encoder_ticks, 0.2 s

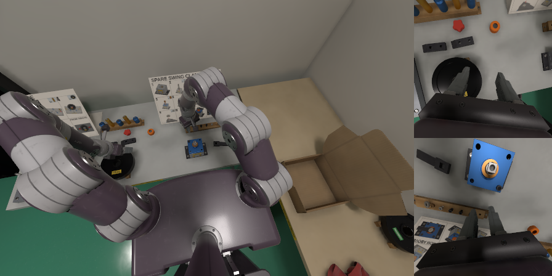R joints -23 48 27 76 0 29 -1, 470 -16 128, 0 0 -100, -40 92 0, 27. L joints 35 28 39 104 101 19 25, 397 338 165, 36 -14 -92, -35 -94 0, 60. Torso joints 898. Base. Camera 6 -11 894, 45 -9 -89, -20 -98 0
1789,2599,2355,2911,2052,2372,2033,27,2446,2364,2486,3235,3197,2262,2333,60,898,0,0,2048

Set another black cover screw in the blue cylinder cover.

1814,2640,2331,2862,2048,2405,1758,27,2446,2364,2486,3236,3197,2262,2333,60,898,0,0,2048
